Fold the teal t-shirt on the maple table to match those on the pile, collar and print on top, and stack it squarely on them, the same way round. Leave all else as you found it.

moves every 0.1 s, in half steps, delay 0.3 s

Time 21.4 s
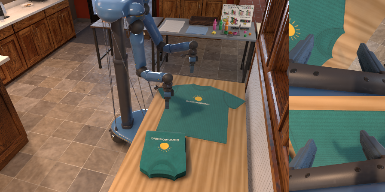C536 R528782609500600500512500599094e481742671 L590768714500600500511500599094e527729758

hold
R500496497499498501500
R501492493496494502500
R501488490493488502500
R499484486492486503500
R501482484490486505500
R502480483490484505500
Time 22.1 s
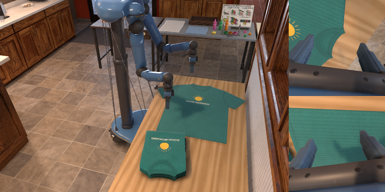C536 R528780607499600497507503600094e482742670 L590768713500600500511500599094e527729758

R502478480487482505500
R502476477486482506500
R502476477488480508500
R503474476488478508500
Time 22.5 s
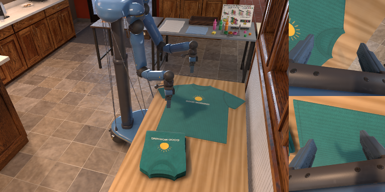C536 R529776604496599488494511599094e483742669 L590768713500600500511500599094e527729758

R502472474486478509500
R502470474485476511500
R503468473485476513500
R502468472485476513500
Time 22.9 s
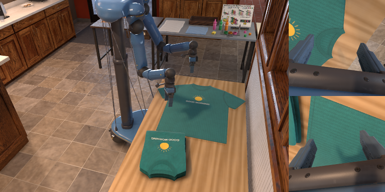C536 R529770598493597478477520595094e485742668 L590768713500600500511500599094e527729758

R502468472485476513500
R503466470485474516500
R503466470485474516500
R503466470485476516500
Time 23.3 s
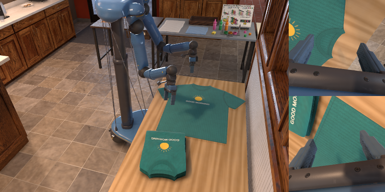C536 R530763592489593465457527586094e487741666 L590768713500600500511500599094e527729758

R503466470485476519500
R503464470485476519500
R503464470485478519500
R502466472487478520500
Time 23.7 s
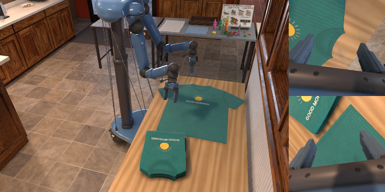C536 R531755585485586452437529572094e490740664 L590768713500600500511500599094e527729758

R503468473487478520500
R503468473487480520500
R502468474488482519500
R502470477490484520500
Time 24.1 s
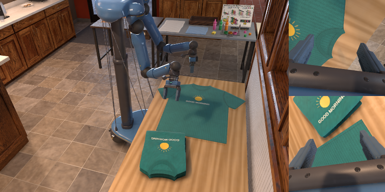C536 R531748578481578440422525557094e492740662 L590768713500600500511500599094e527729758

R502470477490484520500
R502472477491486519500
R503474479491488516500
R502476483491488516500
